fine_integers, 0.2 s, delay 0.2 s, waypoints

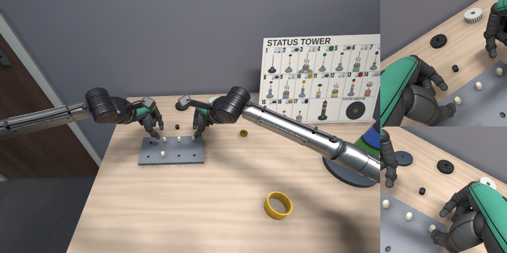R 558 97 823, -8 28 -96, 96 29 0, 13, tips 15 27 124, 15 66 125, 6 43 75, -10 40 66, -21 39 59. L 532 216 826, 1 -29 -96, -100 -2 0, 13, tips 15 -27 125, 15 -66 126, 6 -44 74, -10 -40 66, -21 -39 60. Base. Head 12 35. Camera 162 20 1251, 68 17 -71, 20 -98 -3
55798,9707,82343,-17216,-23223,-2637,1261,1538,2714,12426,1538,6604,12538,624,4345,7468,-978,3980,6604,-2119,3873,5919,53230,21562,82564,20906,-20421,3110,1299,1505,-2706,12470,1547,-6633,12560,586,-4377,7444,-1026,-4038,6639,-2096,-3904,5972,0,0,0,2067,6181

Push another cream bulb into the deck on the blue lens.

55732,9549,82326,-17210,-23213,-2647,1319,1526,2758,12422,1489,6606,12496,614,4359,7507,-983,3971,6602,-2092,3873,5916,53244,21509,82579,20881,-20392,3172,1376,1487,-2640,12464,1504,-6666,12549,579,-4382,7459,-1041,-4044,6572,-2138,-3834,5970,-3,-17,1,1678,6143
